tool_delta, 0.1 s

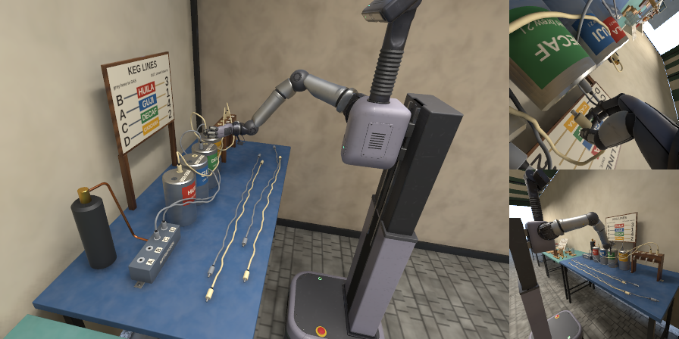R -191 462 1176, -92 4 38, -38 -1 -93, 9, tips 12 27 104, 20 50 105, 5 47 105, -9 36 46. Base. Camera 726, 3 48 88, 100 -5 0

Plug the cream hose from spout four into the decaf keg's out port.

R506500501500500502491t502514495i499494498m499493496r500500500 B500500500
